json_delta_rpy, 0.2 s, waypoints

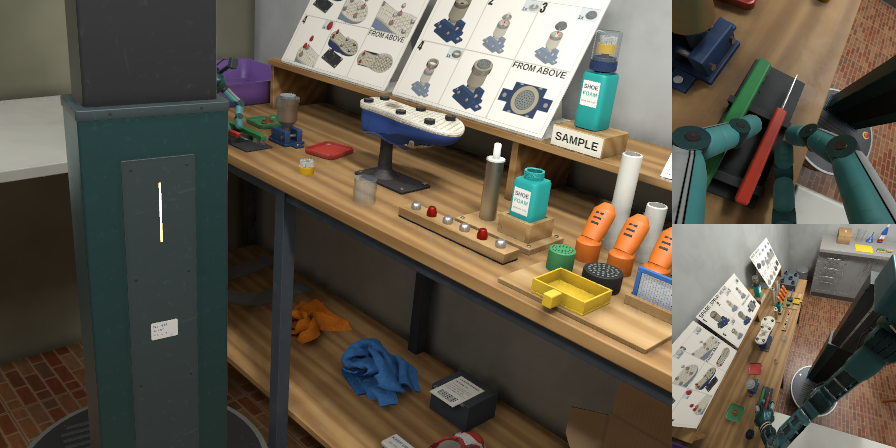R 354 -325 39, -62 -19 -76, -17 98 -10, 19, tips 0 -33 153, 9 5 153, -9 5 153. Base. Camera -1240 322 504, 79 -48 -38, -50 -87 6

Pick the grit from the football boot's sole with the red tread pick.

{"arm": {"position": {"x": -0.9, "y": -0.2, "z": -10.1}, "rotation": {"roll": 0.0, "pitch": -0.1, "yaw": 0.0}, "thumb": {"thumb_x": 0.0, "thumb_y": -0.2, "thumb_z": 0.0}, "index": {"index_x": 0.1, "index_y": -0.3, "index_z": 0.0}, "middle": {"middle_x": -0.8, "middle_y": 0.3, "middle_z": 0.3}}}
